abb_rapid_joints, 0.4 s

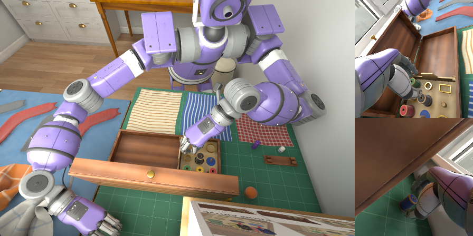R joints 90 65 -52 60 133 -63 -87, 606 -408 802, 34 23 -91, 47 80 38, 48, tips 15 15 124, 24 78 125, 6 78 125, -10 41 66. L joints 108 16 -64 114 67 -80 21, 429 -120 888, 1 -3 -100, -34 94 -4, 37, tips 15 -21 125, 24 -73 126, 7 -73 126, -10 -40 66. Torso joints 272. Base. Camera 663 -213 1379, -58 9 -81, 16 99 0
T_ROB_R: MoveAbsJ [90.0,65.4,-51.9,59.8,132.8,-62.9,-87.5], vmax, fine, tool0;
T_ROB_R: g_MoveTo 48.2;
T_ROB_R: Set_thumb [15.2,15.1,124.1];
T_ROB_R: Set_index [23.6,78.4,125.4];
T_ROB_R: Set_middle [6.0,78.1,125.0];
T_ROB_R: Set_ring [-10.0,40.6,66.3];
T_ROB_L: MoveAbsJ [107.8,15.6,-63.6,114.5,67.4,-79.7,20.6], vmax, fine, tool0;
T_ROB_L: g_MoveTo 36.9;
T_ROB_L: Set_thumb [14.9,-20.9,124.7];
T_ROB_L: Set_index [23.8,-72.7,125.6];
T_ROB_L: Set_middle [6.6,-73.0,125.5];
T_ROB_L: Set_ring [-9.8,-40.5,65.7];
Set_torso [271.6];
Set_base [0.0,0.0,0.0];

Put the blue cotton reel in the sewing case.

T_ROB_R: MoveAbsJ [88.7,64.7,-51.5,58.9,133.1,-62.5,-88.9], vmax, fine, tool0;
T_ROB_R: g_MoveTo 47.9;
T_ROB_R: Set_thumb [15.2,15.3,124.1];
T_ROB_R: Set_index [23.7,78.6,125.5];
T_ROB_R: Set_middle [6.0,78.3,125.2];
T_ROB_R: Set_ring [-10.0,40.6,65.9];
T_ROB_L: Set_thumb [14.7,-21.1,124.7];
T_ROB_L: Set_index [23.7,-72.2,125.6];
T_ROB_L: Set_middle [6.6,-73.1,125.5];
T_ROB_L: Set_ring [-9.8,-40.5,65.8];
Set_base [0.0,-0.1,0.0];
